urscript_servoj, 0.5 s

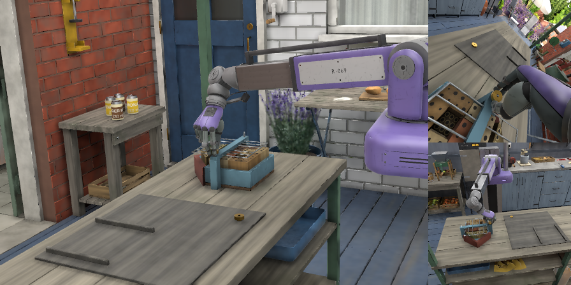R joints 20 81 194 35 -94 -111, 663 -116 126, 0 0 -100, 1 100 0, 19, tips 14 28 122, 24 63 123, 6 62 123, -8 29 69, -16 31 59. Torso joints 710. Base. Camera -116 1520 674, 41 -87 -28, -91 -42 -5
servoj([0.3483, 1.4170, 0.194, 0.6058, -1.6461, -1.9372])
rq_move(203)
set_thumb([0.014, 0.028, 0.122])
set_index([0.024, 0.063, 0.123])
set_middle([0.006, 0.062, 0.123])
set_ring([-0.008, 0.029, 0.069])
set_little([-0.016, 0.031, 0.059])
set_torso([0.710])
set_base([0.000, 0.000, 0.0000])

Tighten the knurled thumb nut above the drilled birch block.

servoj([0.3199, 1.3828, 0.072, 0.5023, -0.9226, -0.9125])
rq_move(245)
set_thumb([0.018, 0.041, 0.118])
set_index([0.023, 0.055, 0.121])
set_middle([0.006, 0.058, 0.121])
set_ring([-0.008, 0.029, 0.065])
set_little([-0.016, 0.031, 0.057])
set_base([0.000, 0.000, -0.0002])
